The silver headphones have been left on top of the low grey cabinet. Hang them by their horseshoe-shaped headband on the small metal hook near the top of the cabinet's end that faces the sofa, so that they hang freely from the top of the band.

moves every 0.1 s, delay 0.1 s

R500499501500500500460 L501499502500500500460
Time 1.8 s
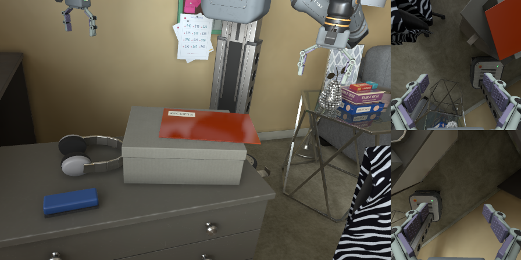C527 R399559542500600500410500544106e434458602 L599560463500600500410500544106e641534526

R499497503499498501460 L498499500499501501460
R497494506498495502460 L492500498497502503460
R495491510497491503460 L485500496493505506460
R494489514496486504460 L478501494490507509460
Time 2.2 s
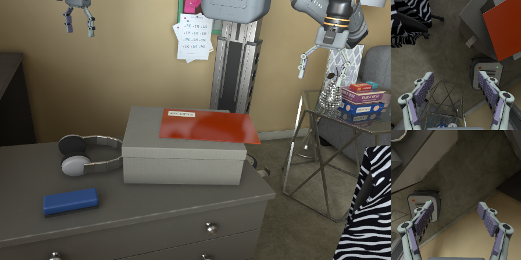C527 R398558543498600499408499540084e434458604 L597560462497600498411499545084e641534526

R496489517496483505465 L473500492489509511460
R499491517495481504500 L470500491488510513500
R504495515495480503500 L469500491487510513500
R508499512495480502500 L469500491487510513500
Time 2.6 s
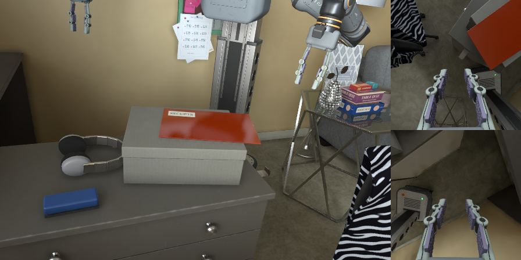C527 R397554548494599491402496519042e431461618 L586561459483597485417494556037e643533527

R512502509495480502500 L469500491487510514500
R514503505494480501500 L469500490487510514500
R517504501493480500500 L469500490487510514500
R518505498493480500500 L469500490487510513500
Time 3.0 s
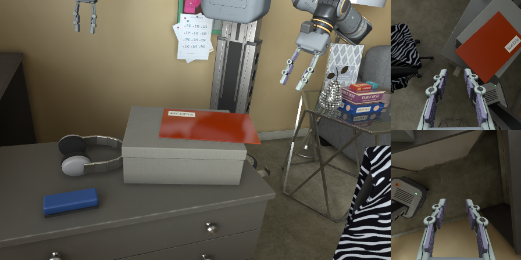C527 R401555551495598482400494492042e427473634 L574561455464589473427491567037e646532530

R519505495493480501500 L469499490486510513500
R520505491492481501500 L469500491486510513500
R520504488492482501500e498564509 L470500491487509513500e495513504
R519503485491482502500e501572502 L471499491488509513500e484525505
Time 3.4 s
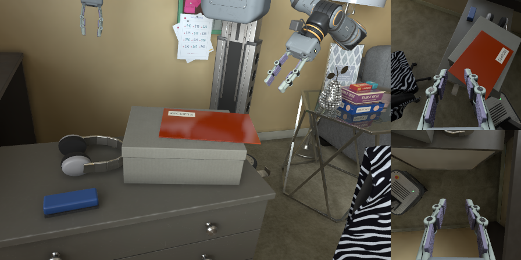C527 R408557548501596472406491468042e424492643 L562562451446577465438492578037e644537532

R519502481491482502500 L470499491488509512500
R519502476490483503500 L469500492487510512500
R518501471490483503500 L469499492487510513500
R518500466489483503500 L470499492487510513500
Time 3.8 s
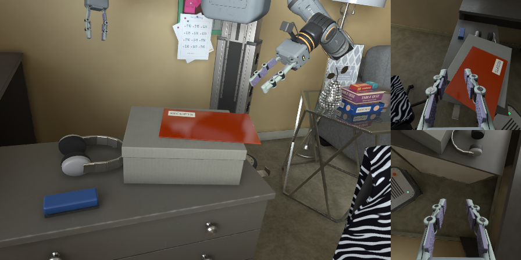C527 R415558539505592461416483448042e425517641 L551562448430561462449496586037e637547534

R517500462489484502500 L470499492487509513500
R516501457490485502500 L470499492487509513500
R515503453492486502500 L469498492487510513500
R516505448493486502500 L470499492487510513500
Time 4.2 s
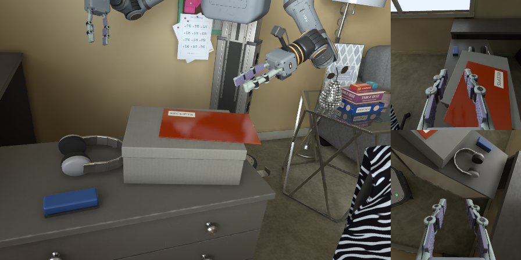C527 R421559524512586451429473434042e432541626 L539562445417542463461503592037e626556535

R517508446495487502500 L470499492488510513500
R518511445497488502500 L470499493488510513500
R519515446500488502500 L470498494487510513500
R521518447502488503500 L470498494487509513500
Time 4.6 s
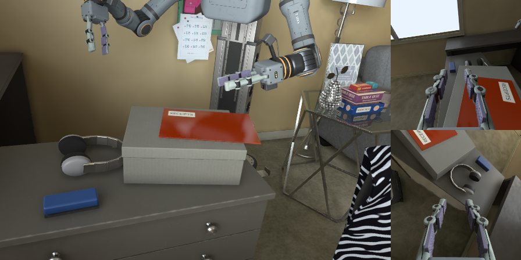C527 R427562503519584450443468425042e445554599 L527562441407521471473512595037e612562533

R523522450504488504500 L470498494487509512500
R523524455506488506500 L471498494488509512500
R521524464507488506500 L474498495489508510500
R516520475507490506500 L480498497491506508500
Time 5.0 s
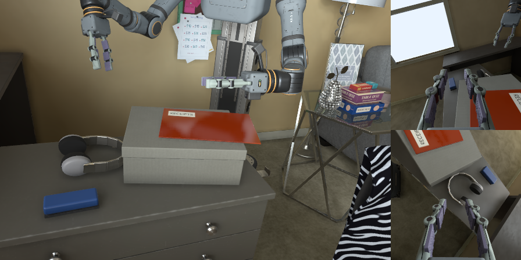C527 R435571484523588459458471414042e458551576 L516562439402501481481523595037e598562528

R510514486505494505500 L486498499494504505500
hold
hold
L501498502
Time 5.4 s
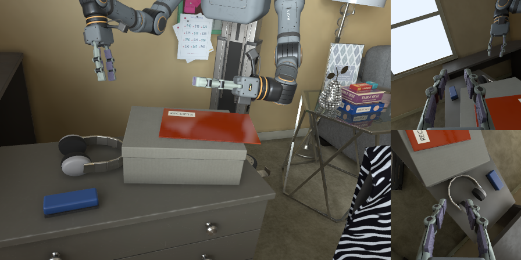C527 R439575478522592466467475409042e463546567 L511561438401493486484528595037e591559524

hold
R500500501
hold
hold
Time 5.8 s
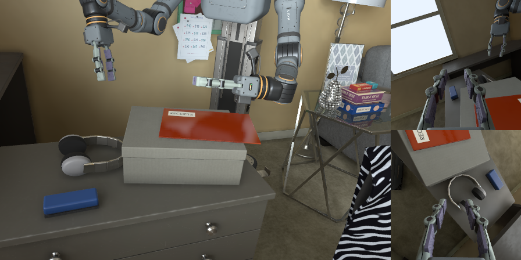C527 R439576479521592466466474410042e463546567 L511561438401493486484529595037e591559524

R500499502 L501498502
hold
hold
hold
hold
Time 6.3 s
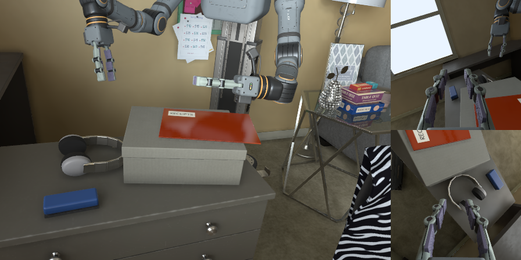C527 R438576479521592466466474410042e463546568 L511561438401494485484528595037e591559524

R500500501 L500498501
R500502501e499501498 Le498501498
R500506501e499505498 Le499505498
R500509501e499509498 Le500509498
R500512501e500512499 Le500512498
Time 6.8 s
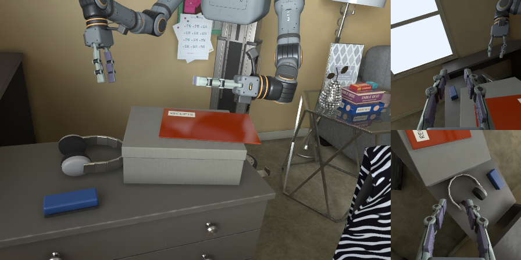C527 R438578479521592466466474410042e463547567 L511561438401494485484528595037e591560524

R500514501e500515499 Le500514497
R501517502e500517499 Le501517497
R501519502e500519499 L500498502e501518497
R501521501e500520499 Le501519496
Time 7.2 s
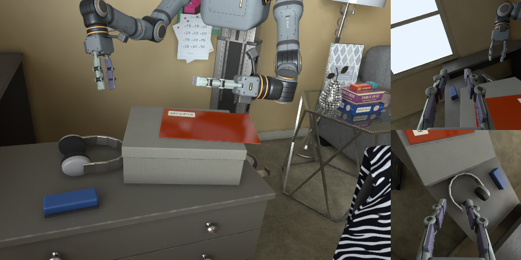C527 R438584479521592466466474410042e463553567 L511561438401494485484529595037e592566524

R500522501e500521498 Le500519496
R500523501e499521499 Le500519495
R500523501e500521499 Le500519495
R500523501e500522499 Le500518494
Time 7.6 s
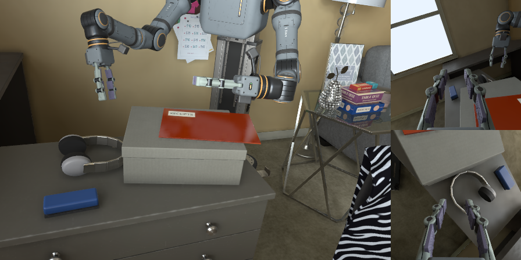C527 R438593479521592466466474410042e463561568 L511561438401494486484528595037e593574523

R500523501e500522499 Le499518494
R500522501e500522499 Le499518494
R500520501e499521498 Le499518494
R500518501e499520498 Le499517494
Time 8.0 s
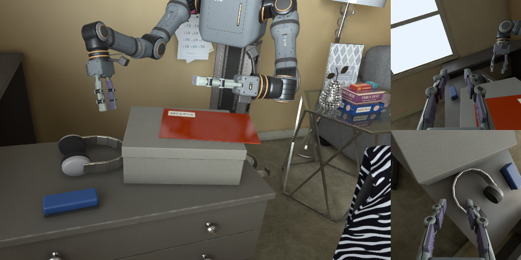C527 R438602479521592466466474410042e463570568 L511561438401494485484529595037e594581522

R501515501e499517498 Le498514494
R501513501e500514499 L501499501e498511495
R501510501e500510499 Le498508496
R500507502e500507499
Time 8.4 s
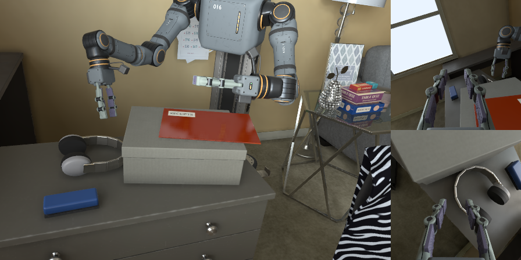C527 R438608479521592466466474410042e463578567 L511561438401494486484528595037e594587520

R500504502
hold
hold
hold
R502507498 L500500501
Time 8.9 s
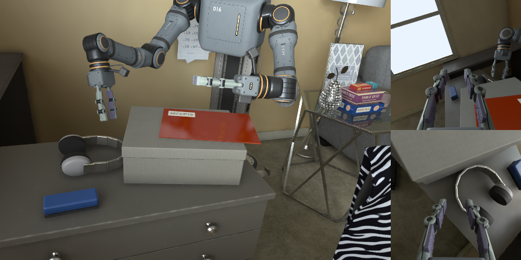C527 R438610479521592466466474410042e463580568 L511561438401494486484529595037e594589519

R505515495
R509526491
R511532489500501500500
R510532490
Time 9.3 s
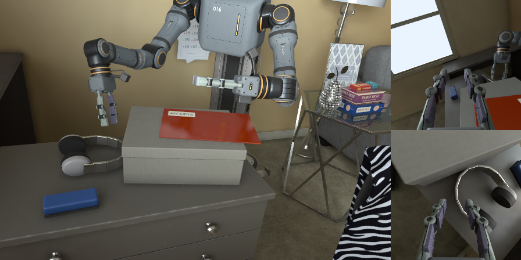C527 R440615477522592466466474409042e465580567 L511561438401494485484528595037e594589519

R507526492
R505520493
R504515495
R503509498
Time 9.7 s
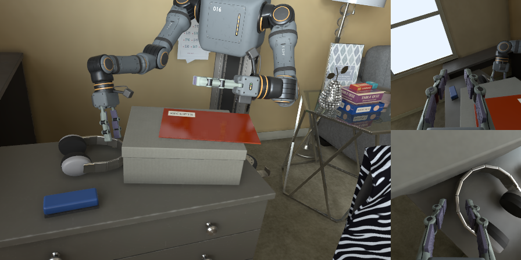C527 R443626473521592466465475410042e467580565 L511561438401494485484528595037e594589519

hold
hold
R500498501499500500460
R500499501499500500460
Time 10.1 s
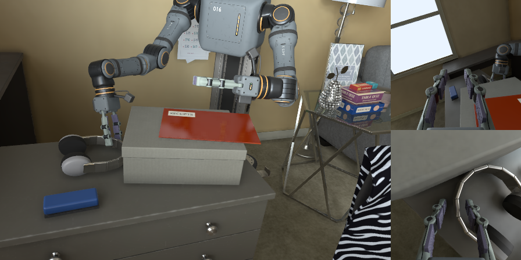C527 R444629472521592466465475410042e468579565 L511561438401494486484528595037e594589520

R500499501500500500460
R500499502500500500461
hold
hold
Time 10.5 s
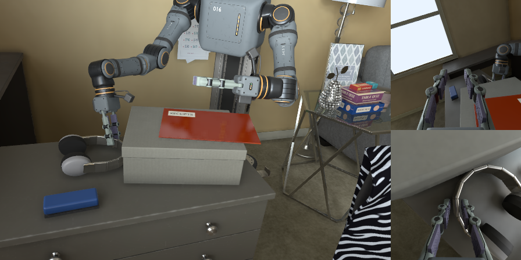C527 R444629472521591466465474410016e468579565 L511561438401494485484528595037e594589520

hold
hold
hold
hold
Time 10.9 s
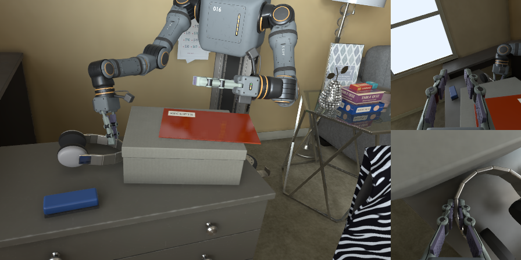C527 R444629472522592466465475410008e467580565 L511561438401494486484528595037e594589519

hold
hold
R500497501
hold
R500497501
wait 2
R497490502
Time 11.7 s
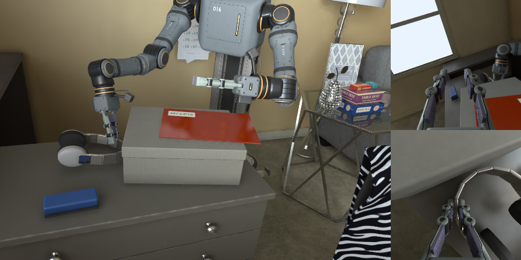C527 R443628472522592466465475410008e467579565 L511561438401494486484528595037e594589520

R492480504499502500500 L499499501499501501500
R481469506499504497500 L498498501
R472463508499507494500 L498498501
R468457507499509489500 L498498501499500500500
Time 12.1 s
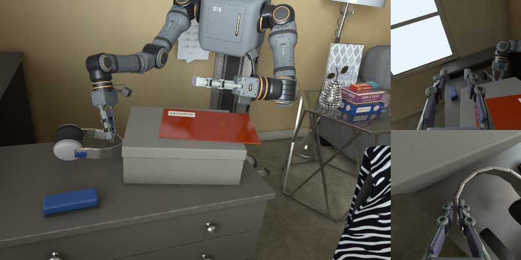C527 R440623473522591465463475411008e465579565 L511561438401493486485529595037e594589519

R471454506499511486500 L498499500499501501500
R482454504499510483500 L498499500499501501500
R494456503499508481500 L498499500499501501500
R507459501499506480500 L498499501
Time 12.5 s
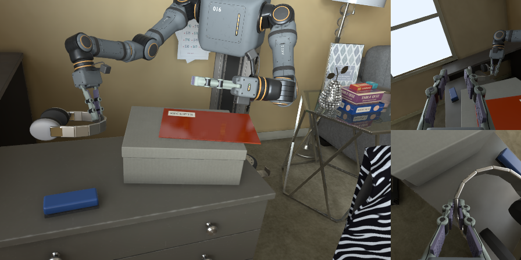C527 R430606475533586461448482417008e455570565 L510561437401492487485530594037e593588519

R515460500500504480500 L498499500499501501500
R523461499500503479500 L498499500498501501500
R529462499501501479500 L498500499498501502500
R535463499501500479500 L497499500498501502500
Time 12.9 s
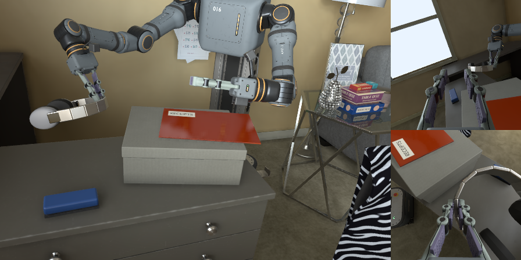C527 R434591475552575459440498420008e451563564 L509561437401491489486531594037e591587518

R539463498502499479500 L497499499
R543464498502498479500 L496499499499501501500
R546464497502497479500 L496500500499501501500
R550465497503497479500 L495499500
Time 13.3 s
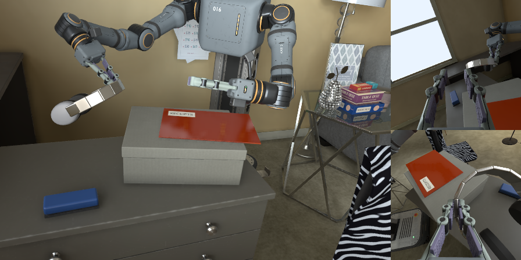C527 R448578473571559461442517420008e452561562 L507561436401488490487533594037e589587517

R552465497503497479500 L495498500
R554466498504496480500 L496498501499500500500
R555467498504496480500 L497499501
R555469497504496481500 L498499501
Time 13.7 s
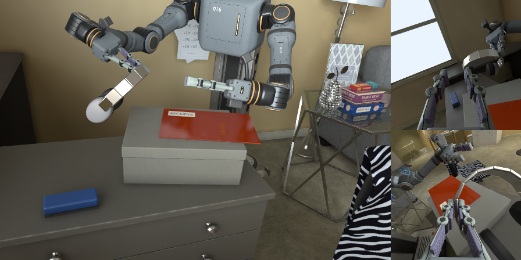C527 R467565472586539466452536420008e458563559 L505561436401487491487533593037e587586517

R553471497503496483500 L498499501
R543476498503497487500 L498498501
R532483499502498490500 L498498501
R517490500
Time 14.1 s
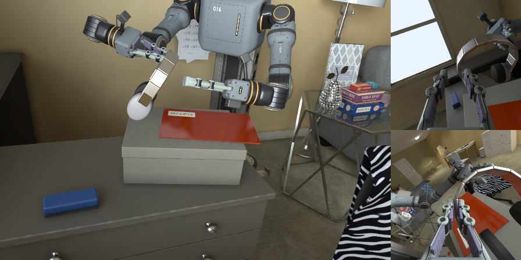C527 R486555470594521472466549420008e466566557 L504562436401487491487534593037e587586517

hold
R501498502
hold
hold
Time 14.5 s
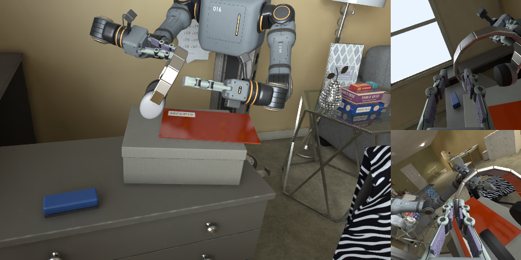C527 R490552469595516473469552420008e468567556 L504561436401488491487534593037e586585516

hold
hold
R500500502 L500498502
hold
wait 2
